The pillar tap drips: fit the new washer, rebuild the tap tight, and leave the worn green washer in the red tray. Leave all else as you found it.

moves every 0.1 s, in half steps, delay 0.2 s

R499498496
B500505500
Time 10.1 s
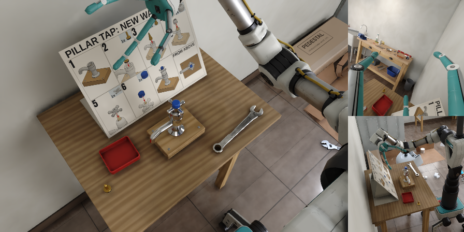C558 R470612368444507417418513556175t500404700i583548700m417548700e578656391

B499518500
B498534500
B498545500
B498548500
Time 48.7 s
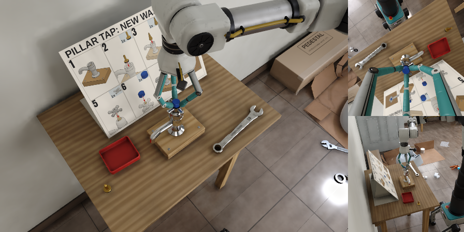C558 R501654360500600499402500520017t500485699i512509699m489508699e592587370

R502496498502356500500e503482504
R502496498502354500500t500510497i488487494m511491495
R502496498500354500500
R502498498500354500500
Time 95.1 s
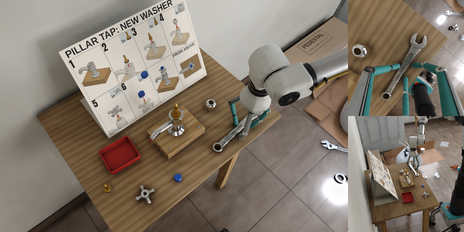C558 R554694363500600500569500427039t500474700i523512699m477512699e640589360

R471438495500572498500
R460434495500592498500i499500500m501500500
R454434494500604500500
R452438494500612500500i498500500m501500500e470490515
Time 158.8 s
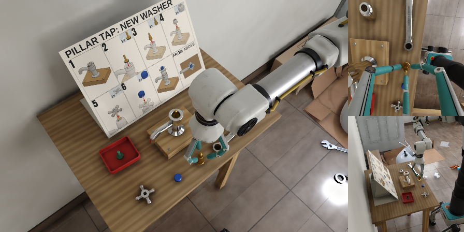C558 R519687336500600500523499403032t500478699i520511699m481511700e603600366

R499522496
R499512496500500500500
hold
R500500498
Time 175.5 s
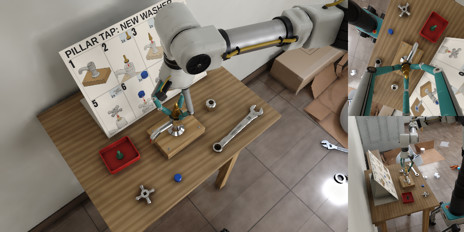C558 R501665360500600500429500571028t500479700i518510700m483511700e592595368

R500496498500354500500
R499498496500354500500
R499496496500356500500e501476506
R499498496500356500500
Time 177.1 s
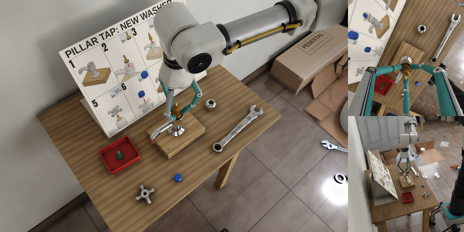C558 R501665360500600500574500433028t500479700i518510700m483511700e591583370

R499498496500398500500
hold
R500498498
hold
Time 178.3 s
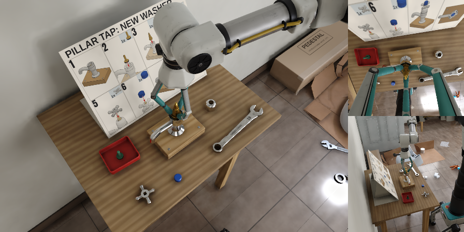C558 R501665360500600500600500495017t500485700i513507700m487508700e591582371

R502498498500624500500t500507497i492497497m506496497
R499498496500636500500t500513496i487495495m512492495
R499498496500640500500t500512496i488495495e502514498
R499498496500642500500m511491495
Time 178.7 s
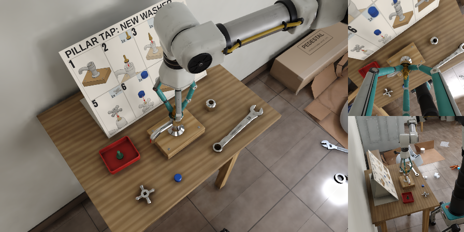C558 R501665360500600500580500441016t500485700i512507700m487508700e592583370

R500498498500644498500t500510497
R500498498500644498500m511490495
R500498498500644500500
R502498498502644500500e502514498
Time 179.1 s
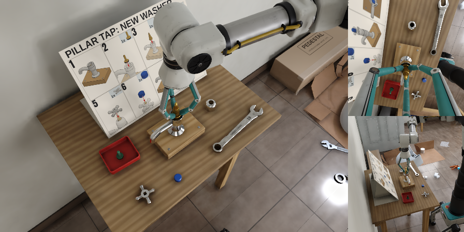C558 R501665360500600499515499401016t500486700i512507700m488509700e592586370

R502498498502644500500
R500498498502644498500
R500498498500644500500t500511496i486493494m513488494
R500498498500644500500t500512496i484492493m514486493e504516497
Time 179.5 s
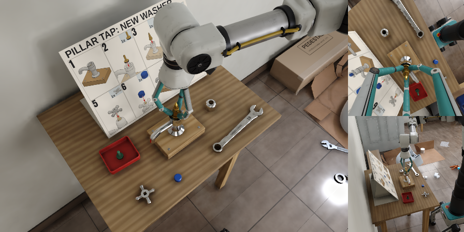C558 R501665360500600500440500420016t500486700i512507700m488509700e592588369

R502498498500642500500t500509497i486494495m511488495
R502498498500642500500t500510497i488493495m511492495
R500498498500644500500t500511497i486492495m513491495
R500498498500644500500t500512496i484491494m514489494
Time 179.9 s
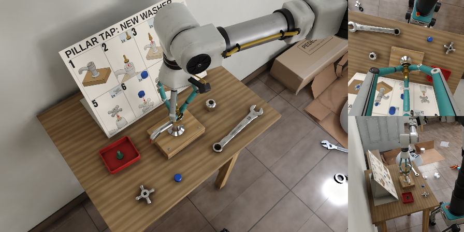C558 R501665360500600500401500485016t500487699i513507700m488509700e592591369

R500498498500644498500t500509497i487493495m510491496e501516496
R500498498500644498500
R500498498500644498500t500511496i485492494m512490495
R502498498500644500500t500512495i483491493m513489494
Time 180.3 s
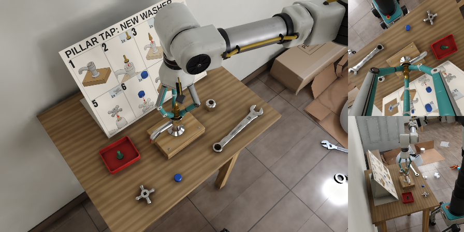C558 R501665360500600500420500560016t500487699i513507700m488509700e592595368

R502498498500644500500t500510497i486493495m510491496
R502498498500642500500t500511496i485493494m511490495
R502498498500642498500t500512496i483492493m513489494e501520494
R502498498500644498500t500514496i481491493m514488494
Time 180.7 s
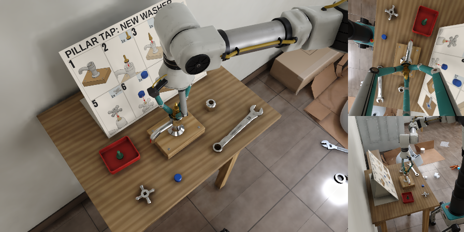C558 R501665360499600500486500599016t500486699i513507700m488509700e592599367

R502498498500644500500
R502498498502636500500
R502498498500600500500t500514495i482492493
hold
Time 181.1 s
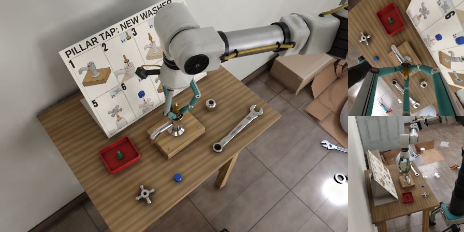C558 R501665360499600500559500580016t500486700i513506700m488508700e592603365

R502498498500524500500
hold
hold
hold
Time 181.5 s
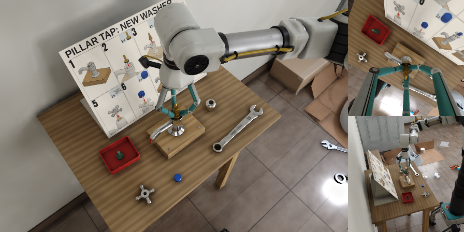C558 R501665360500600500577500563016t500486700i513506700m488508700e592604365

R499496496500496500500t500511496i486495495m511492495
R500496498500486500500t500504499i495498499m504497499
R502498498500450500500t500499500i501500500m499500500
R502498498500410500500t500499500i501500500m499501500e504476509
R501498496500378500500t500498500i502501500m498502500
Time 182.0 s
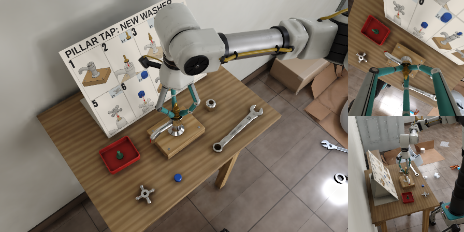C558 R501665360500600500575500566017t500485700i513507700m488508700e592604365

R499498496500362500500t500498500i503501500m497502500
R499496496500358500500t500496500i505503500m496502500
R499498496500356500500i503502500
R500496498500356500500e501472508
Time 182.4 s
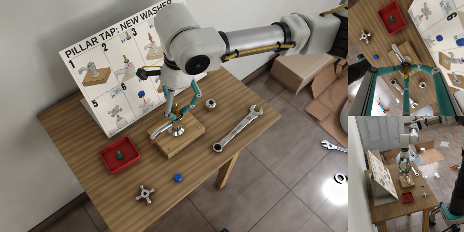C558 R501665360500600500521500598023t500482700i516508700m485510700e592600366

R500498498500354500500m499500500
R500498498500354500500
R499498496500354500500
R499498496500356500500e501474508
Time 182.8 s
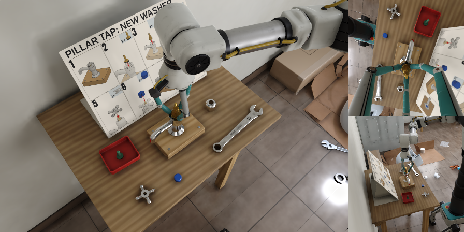C558 R501665360500600500445500584028t500479700i518510700m483511700e592596368

R499498496500356500500
R498496498500356500500
R499498496500354500500
R500496498500354500500
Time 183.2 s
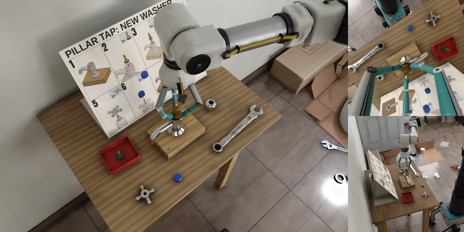C558 R501665360500600500402500519028t500479700i518510700m482511700e592592369

R499498496500354500500e499478504
R499498496500354500500
R499498496500356500500
R499498496500356500500
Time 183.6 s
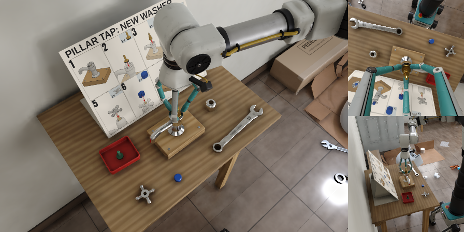C558 R501665360500600500418500443028t500479700i518510700m482511700e592589369

R500496498500356500500
R500498498500354500500e503480504
R500498498500354500500
R500498498500354500500
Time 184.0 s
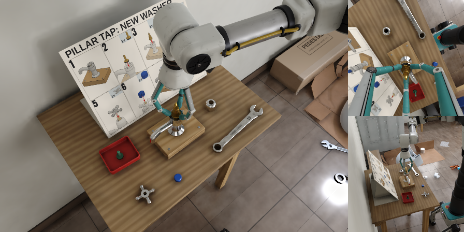C558 R501665360500600500483500401028t500479700i518510700m482511700e592586370

R499498496500356502500
R499498496500356502500
R499498496500356500500e503480504
R502498498500354500500
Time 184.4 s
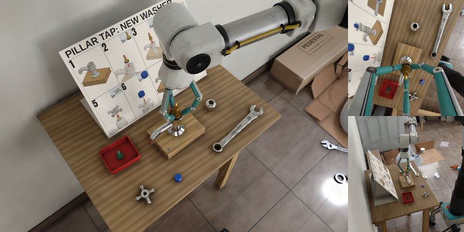C558 R501665360500600500559500419028t500479700i518510700m482511700e591584370

R500496498500362500500
R499498496500398500500
hold
hold
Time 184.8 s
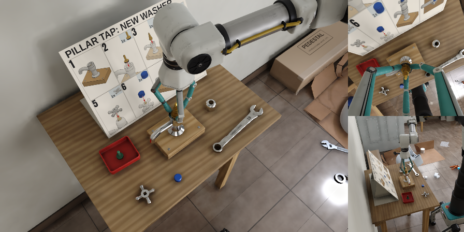C558 R501665360500600500599500483028t500479700i518510700m482511700e591581371

R500496498
hold
hold
Rt500504500i496499500m503498500
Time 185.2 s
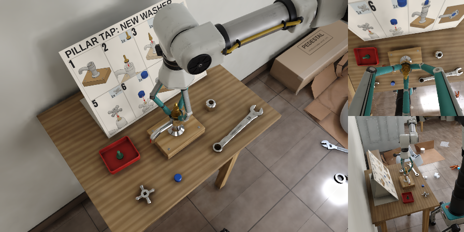C558 R501665360500600500600500500028t500479700i518510700m482511700e591581371

R499498496500504500500t500506500i494498500m505497500
R499498496500514500500t500506500i495497500
R499498496500528500500t500506500i495497500m505497500
R500498498500562500500t500501500i495497500m505497500
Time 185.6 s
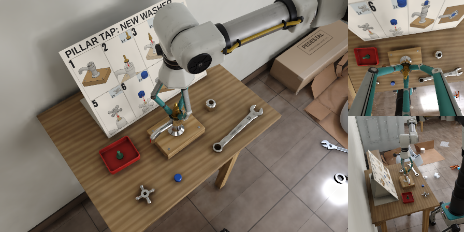C558 R501665360500600500600500498018t500484700i513508700m487508700e591581371

R500498498502596500500t500503499i498499499m501499499
R500500498502624500500t500508497i491496496m507494497e506510499
R499500496500636500500t500513495i486494494m512490494
R499498496500640500500t500511496i487495495
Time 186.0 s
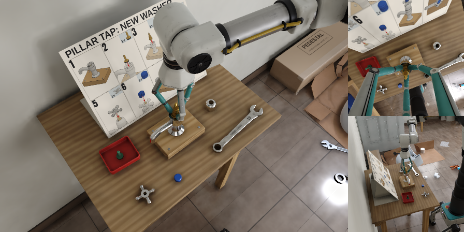C558 R501665360500600500590500456017t500485700i512506700m488509700e591583370

R500498498500642500500
R500498498500644500500i486495495
R500498498500644500500i487493495m512491495e502514498
R500498498500644500500
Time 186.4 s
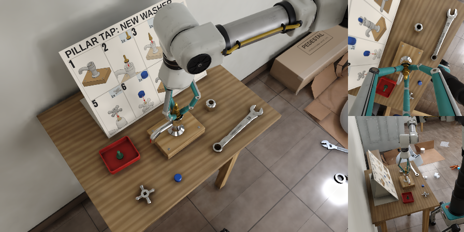C558 R501665360500600500533500406016t500486700i512507700m488509700e592585370

R500498498502642500500
R500498498502642500500
R502498498502644500500
R502498498500644500500e504516497
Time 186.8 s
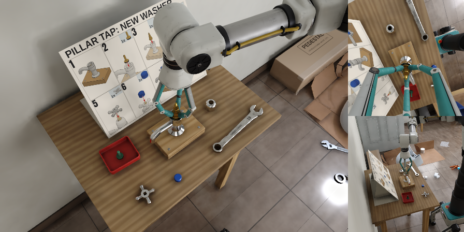C558 R501665360500600500457500410016t500486699i513507700m488510700e592588370

R502498498500644500500t500511496i485492494m513489494
R502498498500644500500t500513496i483491494m515489494
R502498498500644500500t500514496i482490493m516488493
R500498498500642498500
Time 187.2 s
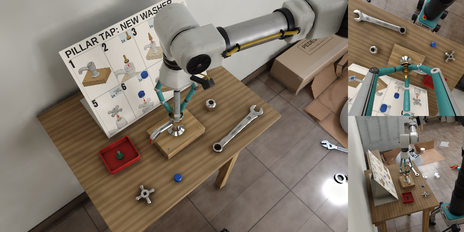C558 R501665360500600500406500467016t500487699i513507700m488510700e592591369

R500498498500642498500m516487493e501516496
R500498498500642498500
R500498498502644500500
R502498498502644500500
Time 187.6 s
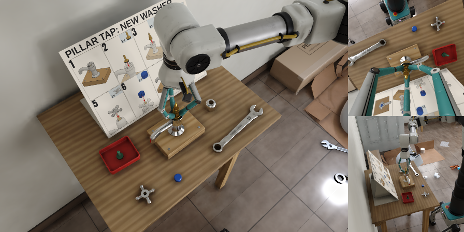C558 R501665360500600499410500543016t500487700i513507700m489510700e592594368

R502498498500644500500
R502498498500644500500e501520494
R502498498500644500500
R502498498500642498500
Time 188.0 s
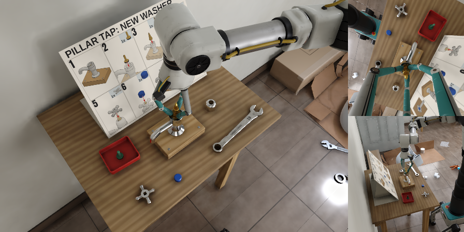C558 R501665360499600500467500594016t500487700i514506700m489510700e593598367

R500498498500642498500
R500498498500644498500e499524492
R502498498500636500500
R502498498500600500500t500513495i483492493m514489493
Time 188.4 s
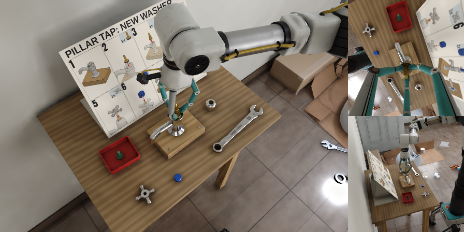C558 R501666360500600500543500590016t500486700i514506700m489509700e592602366

R502498498500558500500t500514495i481491493m516488493
hold
hold
Ri482492493
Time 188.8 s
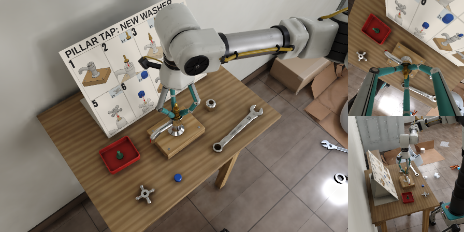C558 R501666360500600500577500564016t500486700i513505700m489509700e592604365

hold
Rt500511496i486494495m512492495
R500498498500496500500t500504499i495498499m504497499
R500498498500486500500t500499500i501500500m499500500
R500498498500448500500t500499500i501501500m499501500
